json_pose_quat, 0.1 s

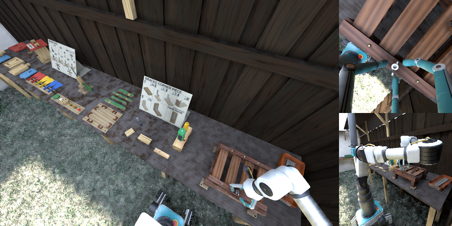R 394 -249 162, 0 1 -100, 15 -99 -1, 42, tips 0 -26 200, 23 13 199, -26 15 199. Base. Camera 158 27 988, 49 29 -82, 50 -87 -1
{"arm": {"position": [0.394, -0.249, 0.162], "rotation": [0.004, -0.997, -0.077, 0.001], "gripper": 0.042, "thumb": [0.000, -0.026, 0.200], "index": [0.023, 0.013, 0.199], "middle": [-0.026, 0.015, 0.199]}, "base": [0.000, 0.000, 0.000]}

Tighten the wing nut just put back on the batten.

{"arm": {"position": [0.400, -0.260, 0.161], "index": [0.024, 0.013, 0.200], "middle": [-0.024, 0.014, 0.199]}}
